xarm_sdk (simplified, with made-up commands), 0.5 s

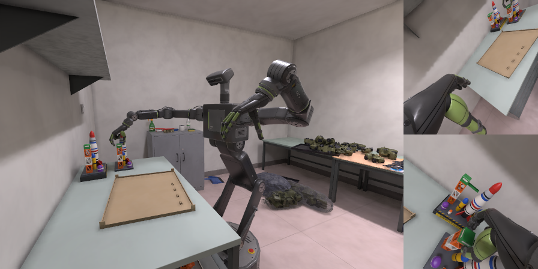R 577 -514 196, 0 0 -100, 97 -24 0, 46, tips 15 16 124, 24 77 125, 7 77 125, -10 39 62, -22 40 56. L 442 500 364, 1 -1 -100, -76 65 -1, 96, tips 15 12 123, 21 -106 124, 4 -106 125, -13 -107 122, -28 -104 102. Base. Camera 910 880 459, -61 -78 -15, -79 62 0
right.set_servo_cartesian([576.6, -514.0, 195.8, -179.8, 0.0, 76.0])
right.set_gripper_position(409)
right.move_thumb(14.5, 16.1, 124.2)
right.move_index(24.1, 77.3, 125.3)
right.move_middle(6.8, 77.4, 125.2)
right.move_ring(-10.2, 39.5, 61.8)
right.move_little(-21.6, 39.7, 55.9)
left.set_servo_cartesian([442.1, 500.0, 364.4, -179.3, -0.2, -130.4])
left.set_gripper_position(850)
left.move_thumb(15.1, 12.0, 123.1)
left.move_index(21.1, -105.7, 124.2)
left.move_middle(4.0, -106.2, 125.3)
left.move_ring(-12.5, -106.9, 121.5)
left.move_little(-28.1, -104.4, 102.2)
base.move(0.0, 0.0, 0.0)

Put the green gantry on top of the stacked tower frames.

right.set_servo_cartesian([566.1, -485.4, 240.5, -179.8, 0.0, 76.1])
right.set_gripper_position(532)
right.move_thumb(14.5, 9.0, 124.2)
right.move_index(24.0, 84.2, 125.3)
right.move_middle(6.8, 84.2, 125.2)
right.move_ring(-10.2, 39.9, 65.8)
right.move_little(-20.6, 38.7, 58.9)
left.set_servo_cartesian([441.9, 500.1, 364.4, -179.3, -0.2, -130.4])
base.move(0.0, -0.2, 0.0)
